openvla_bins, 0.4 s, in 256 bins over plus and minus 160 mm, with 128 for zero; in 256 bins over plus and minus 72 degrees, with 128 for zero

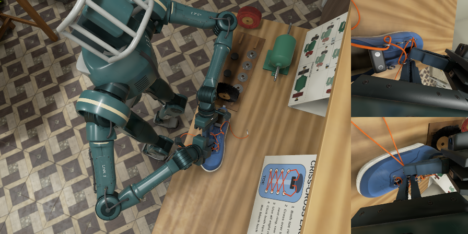R 150 109 1164, 59 -21 78, 11 -93 -34, 8. L 130 90 1182, 4 84 54, -59 45 -67, 3. Base. Camera 1252, -10 -32 -94

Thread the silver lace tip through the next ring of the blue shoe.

128 128 128 128 128 128 0 128 128 128 128 128 128 0 128 128 128
